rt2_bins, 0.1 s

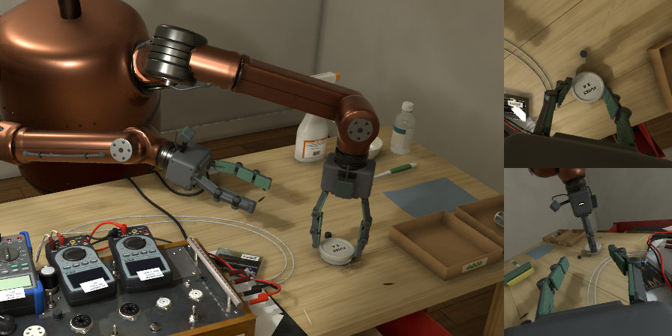R 409 560 898, 6 98 -21, 100 -7 0, 92. L 430 742 836, 0 0 -100, 0 100 0, 73. Camera 1719 836 1659, -86 -19 -47, -25 97 7

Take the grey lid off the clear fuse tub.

0 128 128 128 128 128 128 85 128 127 131 128 128 128 137
